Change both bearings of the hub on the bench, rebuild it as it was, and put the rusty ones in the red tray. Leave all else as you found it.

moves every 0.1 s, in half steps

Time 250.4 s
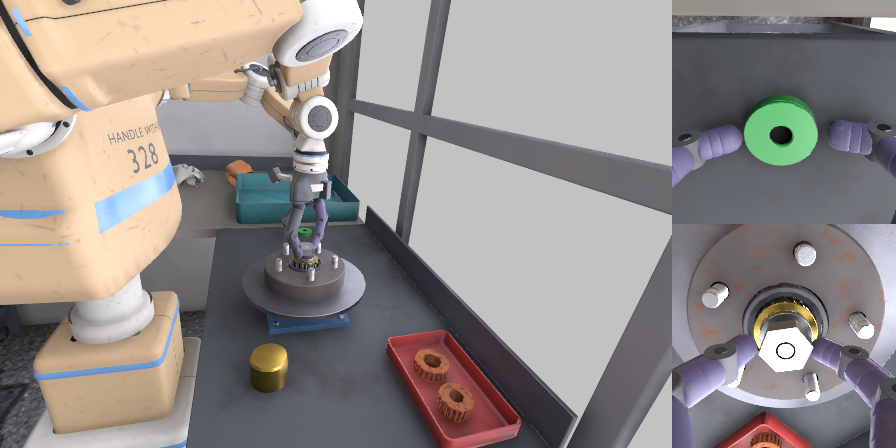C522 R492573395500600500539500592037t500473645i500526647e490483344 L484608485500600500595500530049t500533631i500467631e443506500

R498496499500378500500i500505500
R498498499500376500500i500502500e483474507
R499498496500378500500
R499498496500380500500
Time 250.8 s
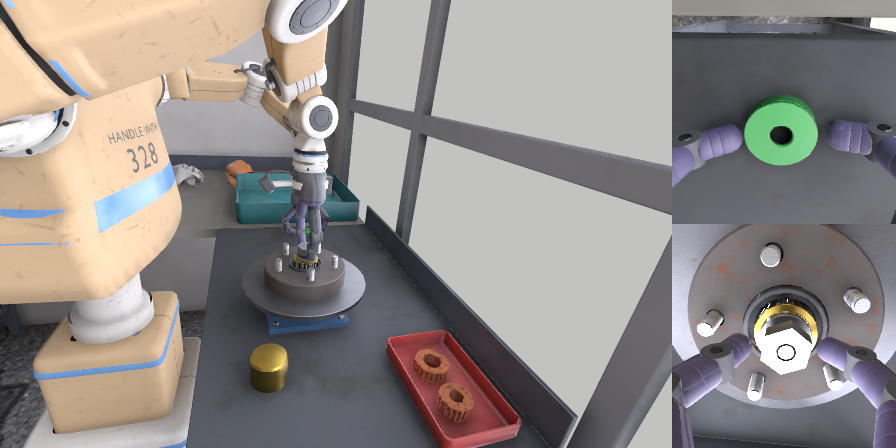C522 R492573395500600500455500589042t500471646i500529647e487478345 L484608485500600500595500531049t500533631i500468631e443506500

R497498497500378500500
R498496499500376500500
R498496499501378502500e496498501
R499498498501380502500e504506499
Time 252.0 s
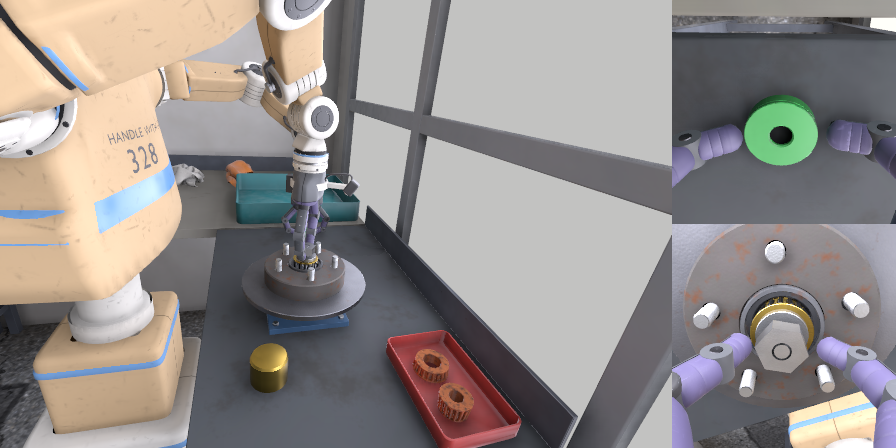C522 R491573395500600500494500400042t500471646i500529647e485475346 L484608485500600500595500531049t500533631i500468631e443506500

R499496498500376500500e501504502
R499498498500376500500e502506501
R497498497500376500500e501502502
R497498497502378499500e501502502 Li500498501
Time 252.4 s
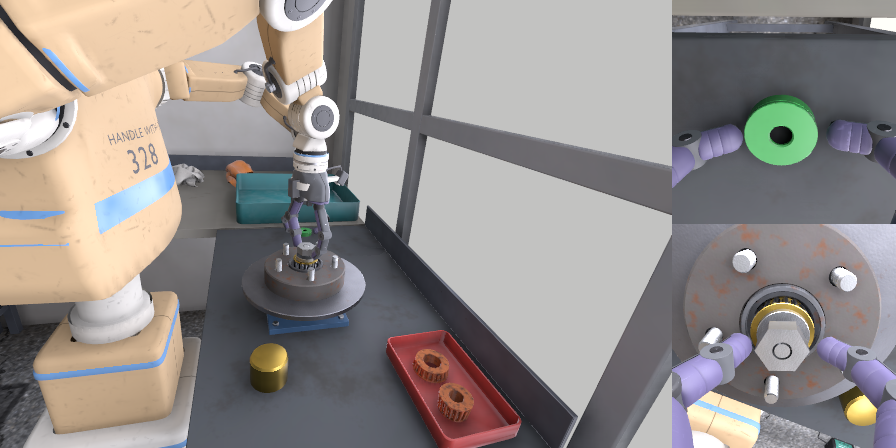C522 R491573395500600500572500431042t500471646i500529647e485475346 L484608485500600500595500531049t500533631i500468631e443506500

R498498499502384499500e502504501
R499498498500424500500
hold
hold
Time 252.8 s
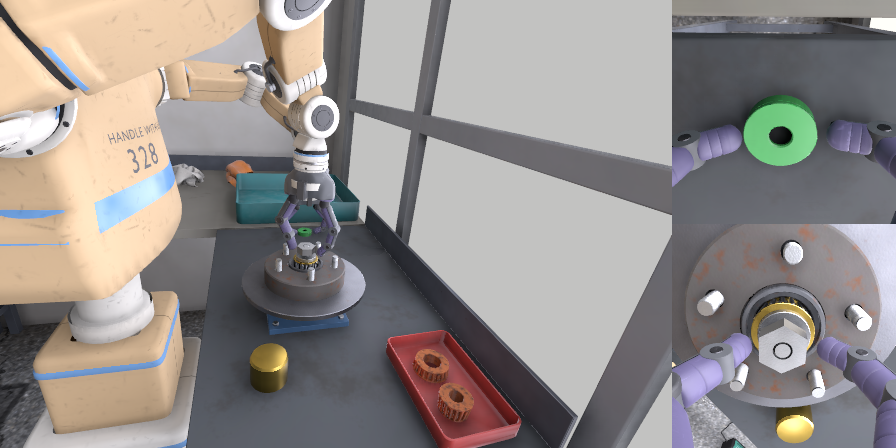C522 R492573395500600500595500469042t500471646i500529647e485475346 L484608485500600500595500531049t500533631i500467631e443506500

R497498497
Rt500505500i500495500
hold
R498498499t500505500i500495500 Li500499502
Rt500505500i500495500
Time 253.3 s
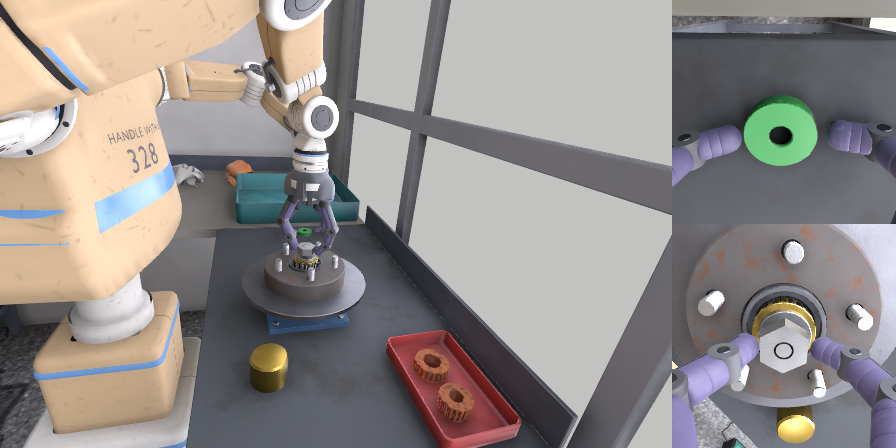C522 R491573395500600500595500469032t500476646i500525647e485475346 L484608485500600500595500531049t500533631i500467631e443506500

Rt500505500i500495500
Rt500505500i500495500
R499498498t500500499i500499500
Rt500512496i500483494
R499498498500508500500t500524489i500467484
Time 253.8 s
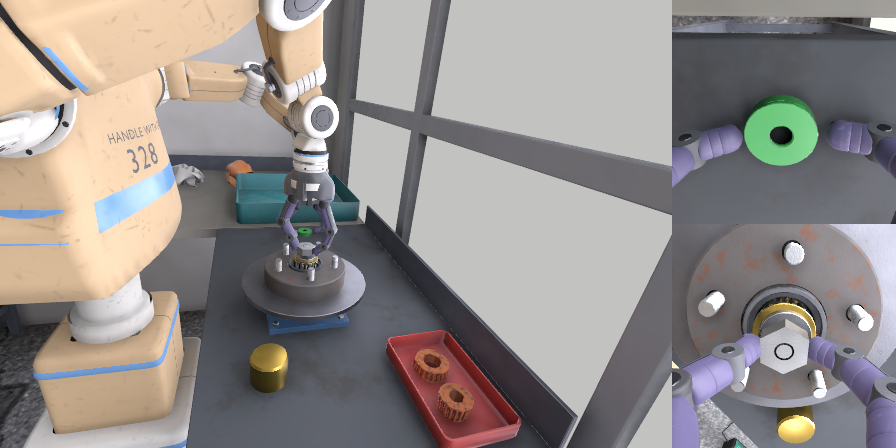C522 R491573395500600500595500468025t500479646i500521646e484475346 L484608485500600500595500531049t500533631i500468631e443506500

R499498498500548500500t500532483i500457474
R499496498502592499500 Li500498502
R499496498502616499500t500531484
R499496496500624500500
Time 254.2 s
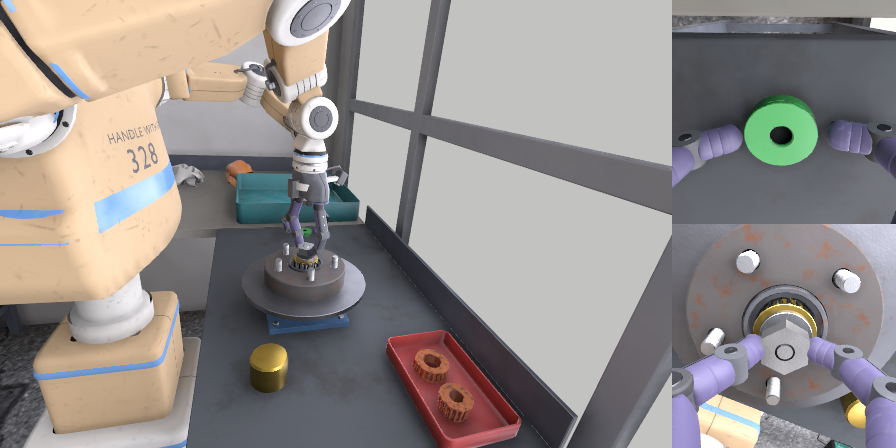C522 R491573395500600500557501418023t500481645i500520646e487478345 L484608485500600500595500531049t500533631i500468631e443506500

R499496496500622500500
R499496496500624500500
R499496496500622500500
R499496496498626501500e505516503
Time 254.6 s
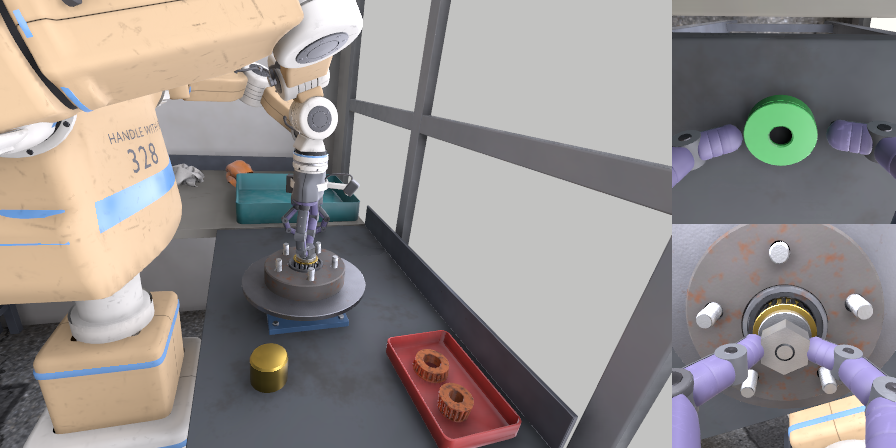C522 R491573396500600500473500404023t500481645i500520646e490484344 L484608485500600500595500531049t500533631i500467631e443506500

R499496496500622500500e499504504
R499496496500620500500e499502502
R497496497500620500500e499502502
R497496497500624500500e499504504
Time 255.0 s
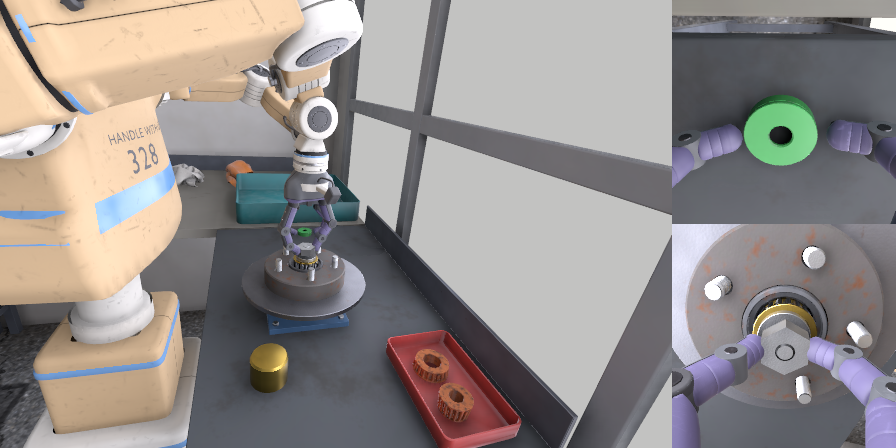C522 R492573396500600500409500458023t500481645i500520646e491485344 L484608485500600500595500531049t500533631i500467631e443506500

R497496497500624500500e499498502
R497496497500624500500e497496503
R497496497500624500500e499500502
R497496497500624500500e499502502
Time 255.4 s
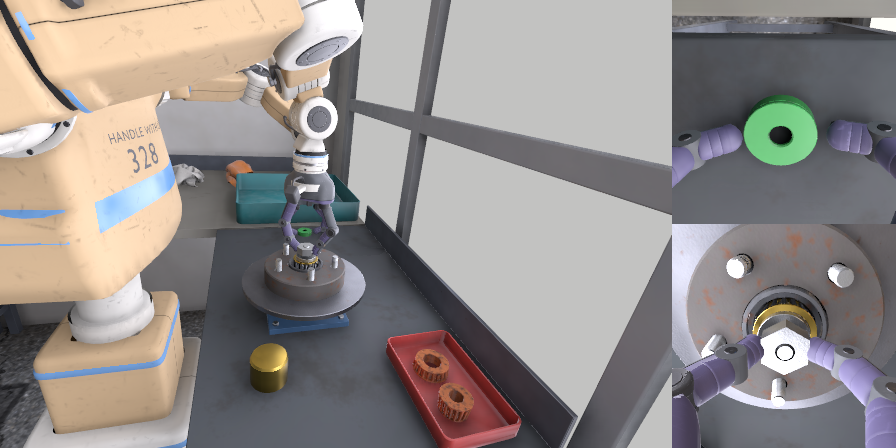C522 R492573395500600500405500532023t500481645i500520646e490484344 L484608485500600500595500531049t500533631i500467631e443506500

R497496497500624500500e501506502
R497496497500622500500e499502502
R497496497500622500500e499500502
R498496499500622500500e499500502
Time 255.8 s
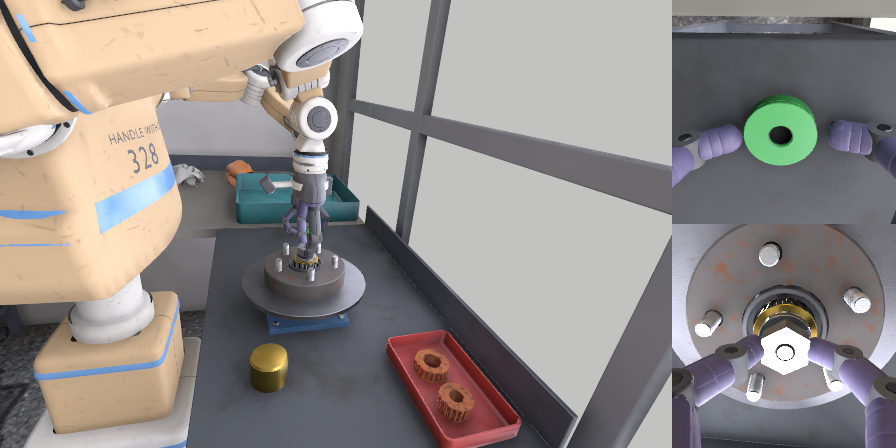C522 R492573395500600500474500597023t500481645i500520646e490485344 L484608485500600500595500531049t500533631i500467631e443506500

R498496499500622500500e499500502
R498496499500624500500e500500500
R498496499500624500500e500500500
R498496499502614499500
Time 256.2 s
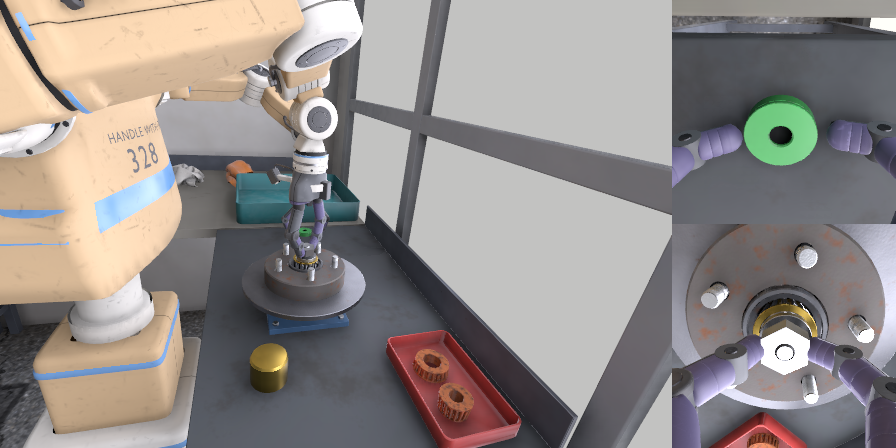C522 R491573395500600500557500582023t500481645i500520646e490485345 L484608485500600500595500531049t500533631i500467631e443506500

R498496499502576499500
R499496498500532500500
hold
hold
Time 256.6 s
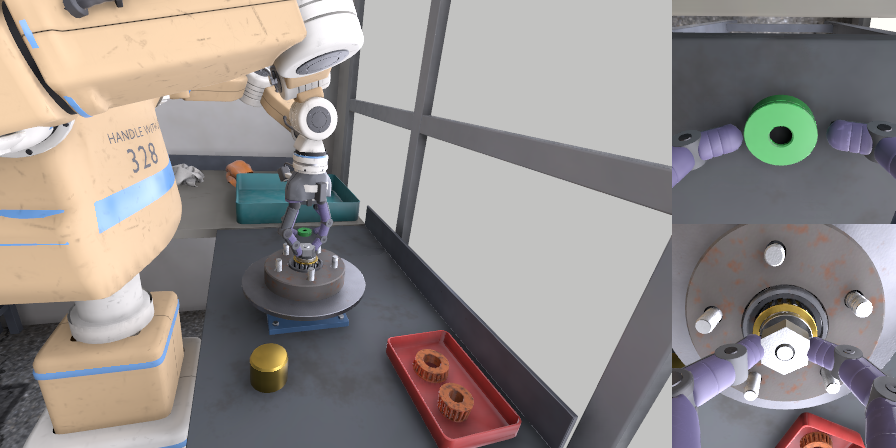C522 R491573395500600500575500566023t500480645i500520646e491486344 L484608485500600500595500531049t500533631i500468631e443506500

Rt500524489i500466483
R499494498t500508497i500487496
Rt500499500i500501500
R498494499500492500500t500497500i500503500
R497496497500450500500t500496500i500505500
R497498497500406500500t500493500i500508500e490480503 Li500498501
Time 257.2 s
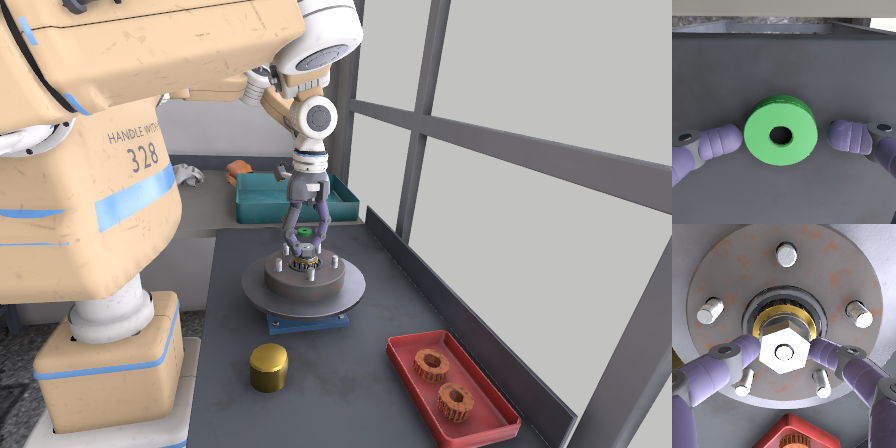C522 R491573395500600500565500576030t500477646i500523646e491486344 L484608485500600500595500531049t500533631i500467631e443506500

R499500496500382500500t500493500i500506500
R499500496500378500500t500496500
R499498496500378500500e485474504
R499496498500380500500
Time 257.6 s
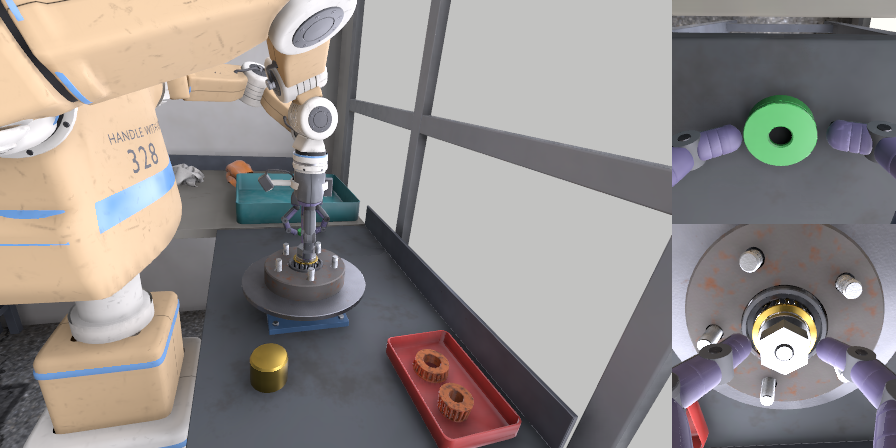C522 R491573395500600500475500597042t500471646i500529646e488480345 L484608485500600500595500531049t500533631i500467631e443506500

R498496499500380500500
R497498497501376502500 Li500498502
R499498496501376502500
R499498496502376499500e496494501
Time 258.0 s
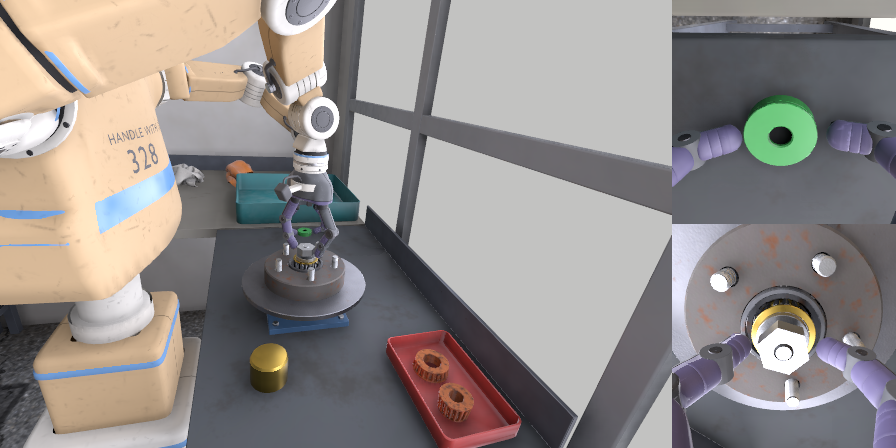C522 R491573395500600500410500544042t500471646i500529646e485476346 L484608485500600500595500531049t500533631i500467631e443506500

R499498496502378499500
R498498499500376500500e501504502
R499496498500376500500e501506504
R498498499500376500500e501504502
